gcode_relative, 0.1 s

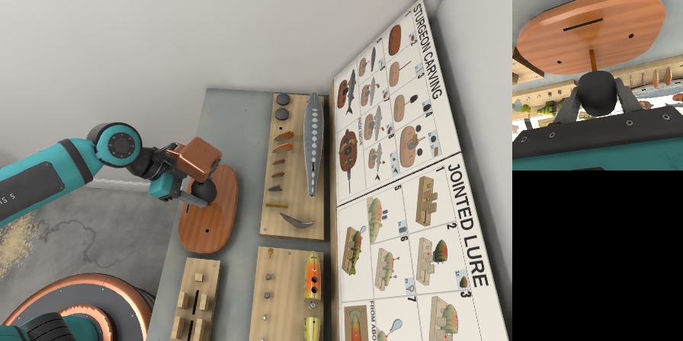R 588 -220 971, 30 -57 -77, 88 47 0, 56. Base. Camera 390 -524 1645, 40 30 -87, 56 -83 -3

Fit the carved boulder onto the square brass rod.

G91 G1 X0.2 Y0.7 Z-11.2 A0.0 B0.0 C0.0 S45.8
